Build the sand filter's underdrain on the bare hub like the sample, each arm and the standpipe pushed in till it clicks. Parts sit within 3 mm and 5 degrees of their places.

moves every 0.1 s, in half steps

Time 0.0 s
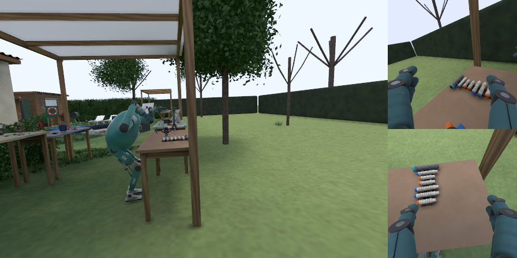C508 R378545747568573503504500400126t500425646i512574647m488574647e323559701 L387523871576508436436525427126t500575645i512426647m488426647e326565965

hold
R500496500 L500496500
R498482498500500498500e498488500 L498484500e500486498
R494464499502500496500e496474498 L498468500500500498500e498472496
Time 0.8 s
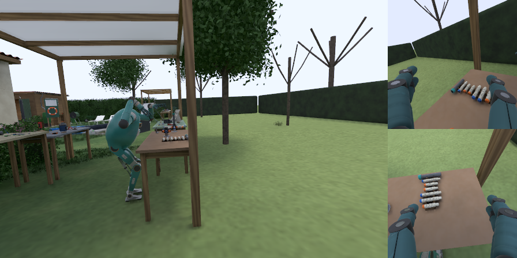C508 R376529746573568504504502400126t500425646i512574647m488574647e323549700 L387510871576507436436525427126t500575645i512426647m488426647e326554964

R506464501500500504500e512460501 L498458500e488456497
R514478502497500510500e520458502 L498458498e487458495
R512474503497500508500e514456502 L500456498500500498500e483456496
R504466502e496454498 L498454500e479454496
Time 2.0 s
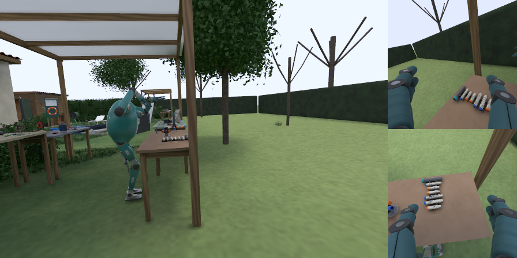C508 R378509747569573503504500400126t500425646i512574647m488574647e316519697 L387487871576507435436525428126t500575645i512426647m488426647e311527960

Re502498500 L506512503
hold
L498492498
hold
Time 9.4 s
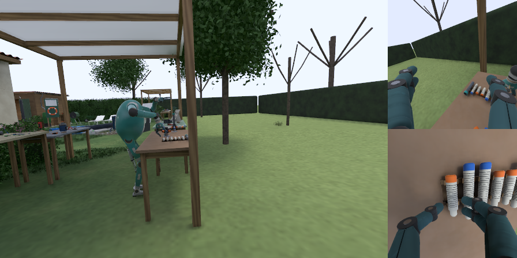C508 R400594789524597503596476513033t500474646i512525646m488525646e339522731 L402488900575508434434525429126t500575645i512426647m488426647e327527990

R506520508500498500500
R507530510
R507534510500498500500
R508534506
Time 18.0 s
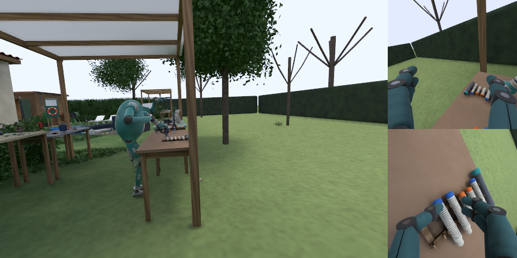C508 R410588803563573526577442473034t500474645i512525647m488525646e323540733 L402488900575508434434525429126t500575645i512426647m488426647e327527990

R486518453452474499500
R490520461456478504500
R494520470466482504500
R499522478476486505500
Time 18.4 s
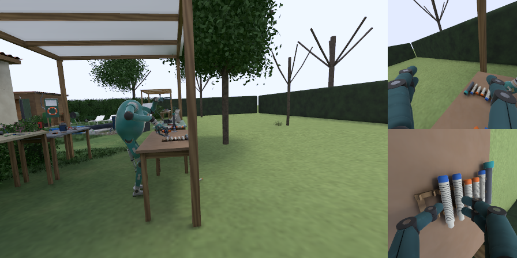C508 R408591795560579513579439504034t500474645i512525647m488525646e327530730 L402488900575508434434525429126t500575645i512426647m488426647e327527990

R501516486486492503500
hold
hold
hold
hold
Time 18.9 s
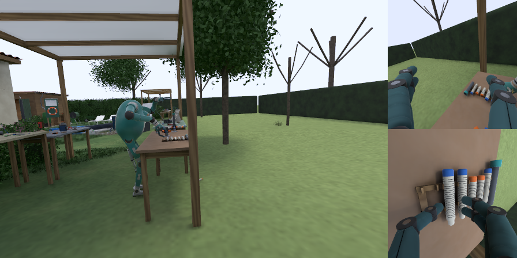C508 R408594793558581509580441513034t500474645i512525647m488525646e329529730 L402488900575508434434525429126t500575645i512426647m488426647e327527990

R506510500
R512520503500502502500
R518528503
R518532503500502500500
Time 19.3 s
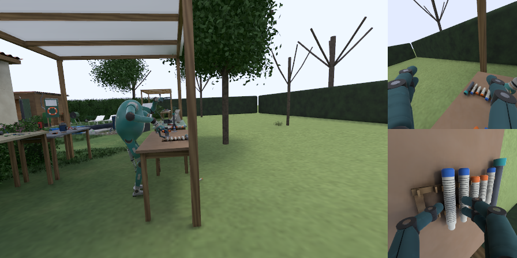C508 R410599793558581509580442512034t500474645i512525647m488525646e330533731 L402488900575508434434525429126t500575645i512426647m488426647e327527990

R516532503500502500500
R514528501
R510522501
R508514500
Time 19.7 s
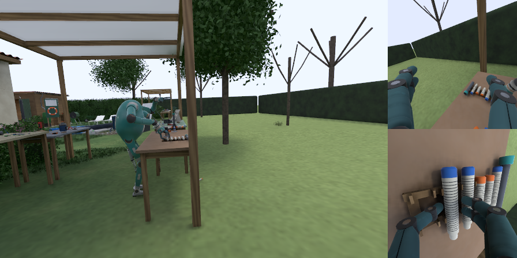C508 R413604794558581508580442512034t500474645i512525647m488525646e331539734 L402488900575508434434525429126t500575645i512426647m488426647e327527990

R504510500
R502506500
hold
R502500500
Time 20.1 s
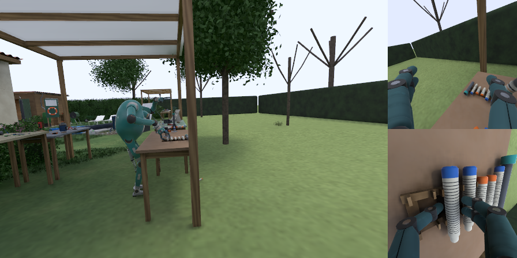C508 R414605794558581508580442512034t500474645i512525647m488525646e331540734 L402488900575508434434525429126t500575645i512426647m488426647e327527990

hold
hold
Rt500504500i500495500m500496500
Rm500495500
Rt500504500i500494500
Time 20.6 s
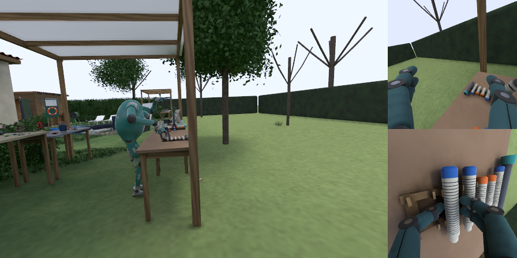C508 R414605794558581508580442512027t500477645i512521647m488521646e331540734 L402488900575508434434525429126t500575645i512426647m488426647e327527990

Rt500504500i500494500m500495500
Rt500504500i500494500m500495500
Rt500499500i500499499m500498500
Rt500513495i500489495m500490496
Rt500527487i500479490m500480491
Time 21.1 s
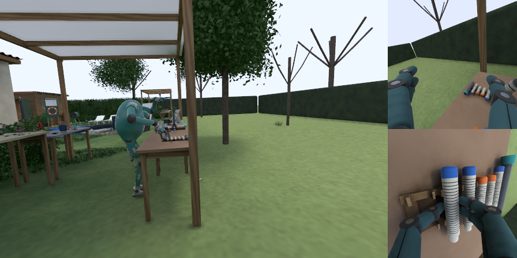C508 R414605794558581508580442512023t500478645i512518646m488518647e331540734 L402488900575508434434525429126t500575645i512426647m488426647e327527990

R500498500t500536479i500472487m500473487
R500480500t500535480
R500460502498498500500i500472487
R500458506494492496500t500533481
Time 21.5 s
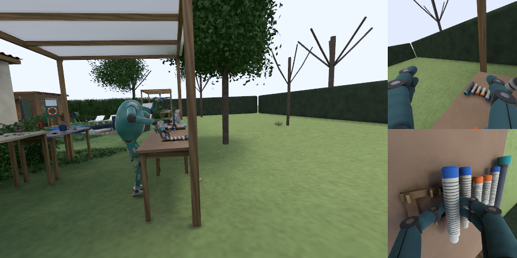C508 R414601794558581508580442512020t500481644i512518646m488518646e332537733 L402488900575508434434525429126t500575645i512426647m488426647e327527990

R499466512488484493500
R501474516479474489500e518474495
R503478518473466487500e520476497
R503484522469460486500e520484501
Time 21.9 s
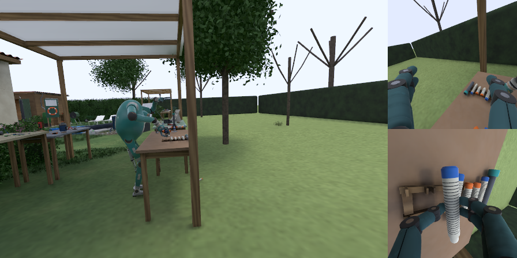C508 R414596796562578508573439530019t500481644i512518646m488518646e335532733 L402488900575508434434525429126t500575645i512426647m488426647e327528990

R505484526465456486500e522488503
R504488528463456486500e526494507
R506488530463458486500e528496507
R508492530463458488500e531500512
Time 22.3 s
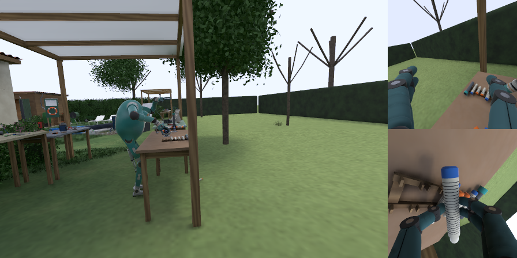C508 R415592803568573509548447570019t500481644i512518646m488518646e341531734 L402488900575508434434525429126t500575645i512426647m488426647e327527990

R508492532461458488500e533502514
R508494536460458490500
R510494537460458492500
R510498537460460492500
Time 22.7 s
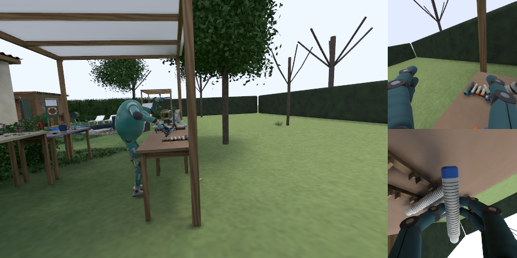C508 R417591809571570510522465591019t500481644i512518646m488518646e348531737 L402488900575508434434525429126t500575645i512426647m488426647e327527990

R510500537460460494500
R506502536458458496500
R504502536458458496500
R502502534458460498500
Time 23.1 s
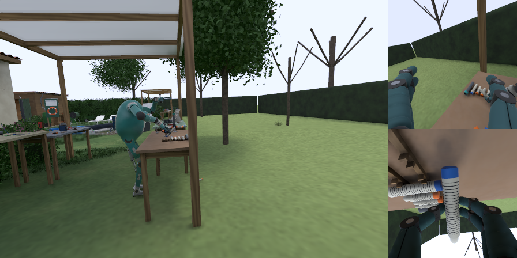C508 R418591818572569511488498599019t500481644i512518646m488518646e356533742 L402488900575508434434525429126t500575645i512426647m488426647e327527990

R500502534458458498500
R496504532460458500500
R492504530460458502500
R491502528460458504500
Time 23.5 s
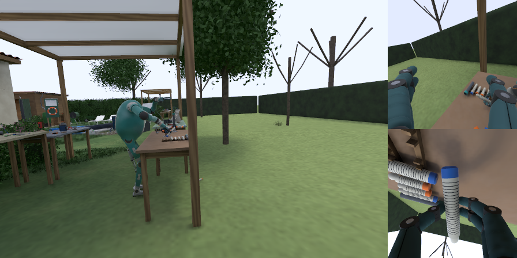C508 R418591825569572511458527587019t500481644i512518646m488518646e363533747 L402488900575508434434525429126t500575645i512426647m488426647e327527990

R487502527460458504500
R483502525460456506500
R479502523460456508500
R477502519462456508500
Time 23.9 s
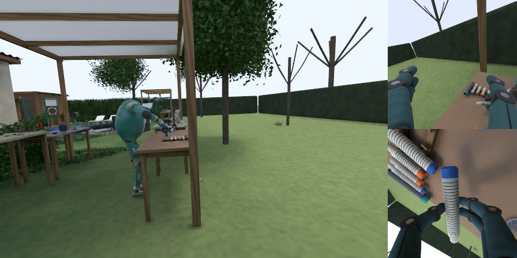C508 R414592830563577510433547557019t500481644i512518646m488518646e370531751 L402488900575508434434525429126t500575645i512426647m488426647e327527990

R475502519464456508500
R473500517463456510500
R473500517465458512500
R471500516469460512500
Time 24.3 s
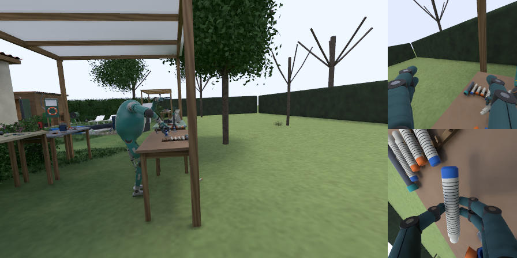C508 R408592834555583508417553519019t500481644i512518646m488518646e375527756 L402488900575508434434525429126t500575645i512426647m488426647e327527990

R471502516473464511500e525484523
R475504515479474509500
R479506515486482507500
R487506509
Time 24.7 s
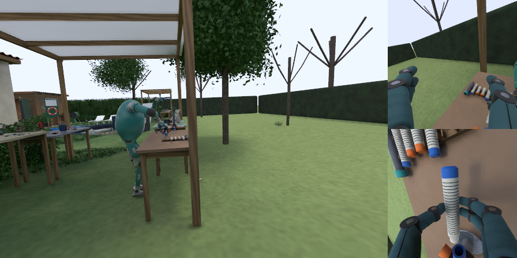C508 R402593837548588505413548492019t500481644i512518646m488518646e380526761 L402488900575508434434525429126t500575645i512426647m488426647e327527990

R496500504
R498500500500500500500
R500500500
hold
Rt500533482m500473487
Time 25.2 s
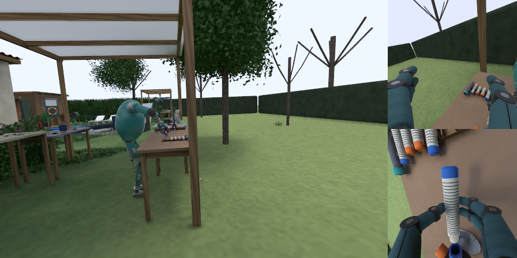C508 R402594837548588505413548491019t500481644i512518646m488518646e380526761 L402488900575508434434525429126t500575645i512426647m488426647e327527990

hold
hold
R497498510502498500500
R495496520
R495494526
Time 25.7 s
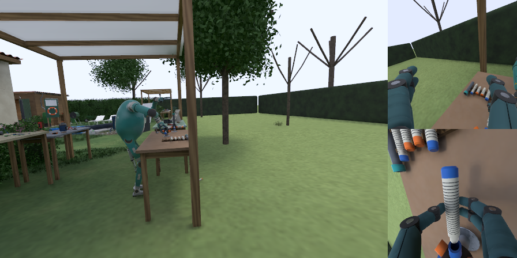C508 R401593840548588506413548490019t500481644i512518646m488518646e381527763 L402488900575508434434525429126t500575645i512426647m488426647e327527990

R495496526
R497498524502500500500
R497500520
R497500520
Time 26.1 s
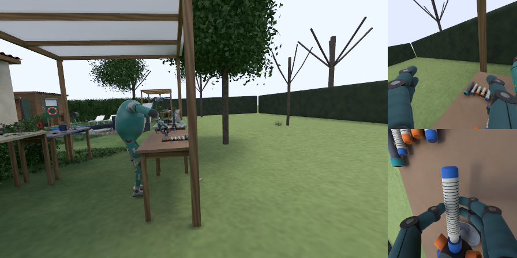C508 R400593845548588507413548491019t500481644i512518646m488518646e383529767 L402488900575508434434525429126t500575645i512426647m488426647e327527990

R497500522
R497500524
R497500522
R497498520502498500500
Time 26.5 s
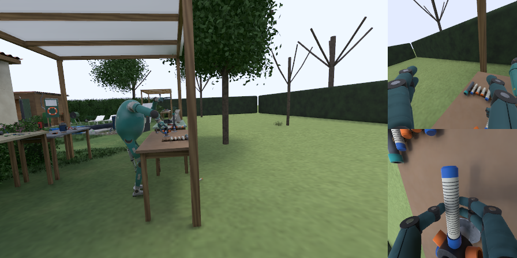C508 R400593848548588506413548491019t500481644i512518646m488518646e385531772 L402488900575508434434525429126t500575645i512426647m488426647e327527990

R495496526504496500500
R494494530506496500500
R492494532
R492494534506494500500
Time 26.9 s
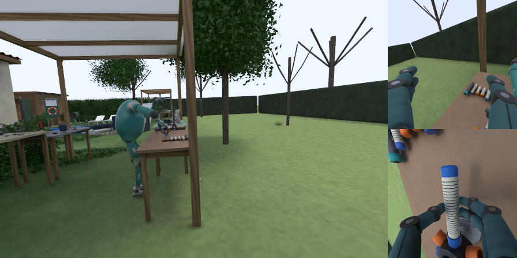C508 R400593849548588506413548491019t500481644i512517646m488518646e385532772 L402488899575508434434525429126t500575645i512426647m488426647e327527990

R492494538
hold
hold
R495494522506496500500
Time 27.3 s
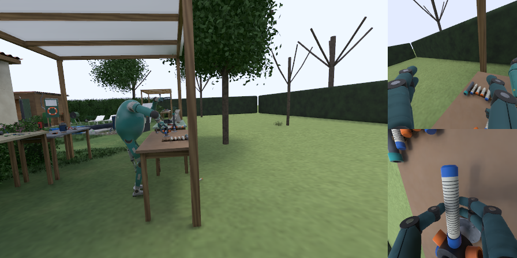C508 R400593849548588506413548491019t500481644i512517646m488518646e386532773 L402488899575508434434525429126t500575645i512426647m488426647e327527990

R498496508504498500500
R498498498502498500500
R500500494500500500500
R500500494
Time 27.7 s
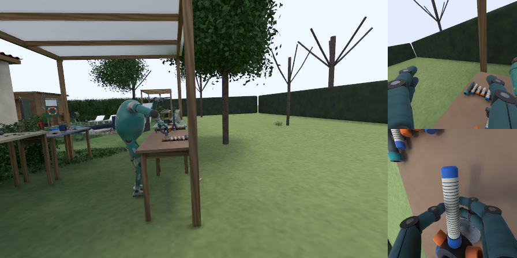C508 R400593849548588507413548491019t500481644i512517646m488518646e385531771 L402488900575508434435525429126t500575645i512426647m488426647e327527991

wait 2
R498498494t500518493i500485495m500486495
Rt500501500i500499500m500499500
R498496494t500499500i500501500m500501500
R498496494t500498500i500503500m500502500
